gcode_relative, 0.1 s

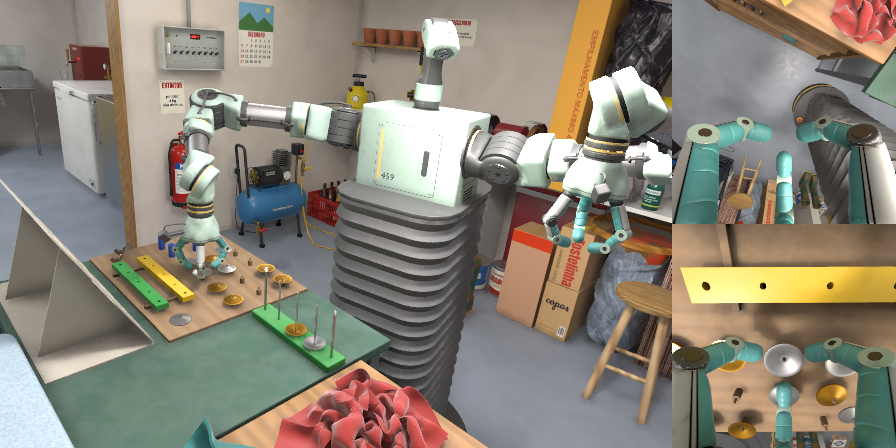R 436 -352 851, 0 0 -100, -69 -72 0, 50, tips 0 -33 133, 28 17 134, -28 16 134. L 324 420 1118, 0 0 -100, 64 -77 0, 31, tips 0 23 132, 20 -12 133, -20 -12 133. Base. Camera 1163 464 1410, -80 -49 -36, -54 84 8

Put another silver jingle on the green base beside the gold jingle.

T1 G91 G1 X0.1 Y0.0 Z-1.0 A0.0 B0.0 C0.0 S37.3
T1 M100 (thumb) 0.0 3.0 0.0
T2 G91 G1 X0.0 Y0.0 Z0.0 A0.0 B0.0 C0.0 S30.8
